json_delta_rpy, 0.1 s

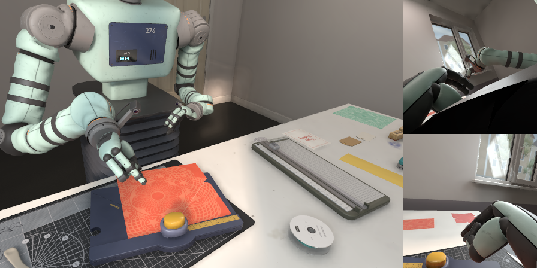R 556 -201 863, 67 38 -64, 71 -59 39, 0, tips 18 37 68, 14 40 105, 6 37 62. L 284 17 807, 16 -82 -55, -58 37 -73, 50, tips 13 -8 104, 18 -70 106, 4 -70 105. Camera 911 -357 1143, -70 56 -43, 60 80 7

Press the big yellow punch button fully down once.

{"right": {"position": {"x": 0.2, "y": 0.6, "z": -0.6}}, "left": {"position": {"x": 0.7, "y": -0.2, "z": 0.8}}}
